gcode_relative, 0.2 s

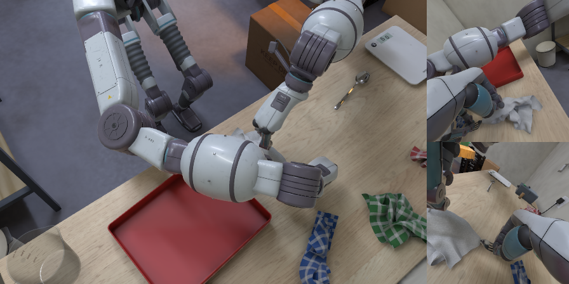R 900 -34 873, 2 1 -100, -4 100 1, 0, tips 20 49 153, 28 59 152, 7 54 148. L 736 -61 950, 0 0 -100, -32 95 0, 0, tips 16 -62 148, 30 -54 152, 4 -68 157. Base. Camera 1069 -467 1790, -41 29 -87, 58 82 0

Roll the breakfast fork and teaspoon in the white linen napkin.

T2 G91 G1 X0.0 Y0.0 Z0.0 A0.0 B0.0 C0.0 S0.5
